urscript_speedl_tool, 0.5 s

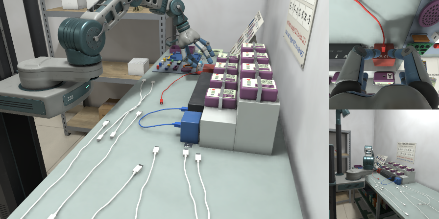R 156 383 1302, 43 90 -10, 78 -31 54, 90, tips 0 -26 157, 26 0 157, 0 83 158, -87 0 158. Base. Camera 1276, 0 44 90, 100 1 0

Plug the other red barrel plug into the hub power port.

speedl(in_tool([-0.005, 0.003, -0.016, 0.18, 0.16, 0.01]), a=5)
rq_move(111)
set_thumb([0.000, 0.000, 0.000])
set_index([0.000, 0.000, 0.000])
set_middle([0.000, 0.000, 0.000])
set_ring([0.000, 0.000, 0.000])
set_base([0.000, 0.000, 0.000])
